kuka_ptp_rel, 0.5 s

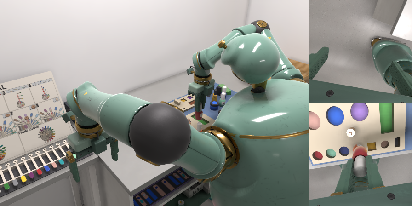R joints 138 29 -109 123 141 -89 112, 402 -93 155, 0 -1 -100, 0 -100 1, 20. L joints 37 139 -24 126 156 -85 33, 328 437 217, 0 0 -100, 0 -100 0, 110. Torso joints 203. Base. Camera -184 672 745, 64 -56 -52, -66 -75 0

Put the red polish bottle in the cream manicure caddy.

R: PTP_REL {A1 -3.36, A2 -20.53, A3 1.76, A4 -12.57, A5 -1.20, A6 5.06, A7 5.40}
R: GRIP(0.0)
L: PTP_REL {A1 -0.06, A2 0.01, A3 0.07, A4 0.00, A5 0.01, A6 0.01, A7 0.04}
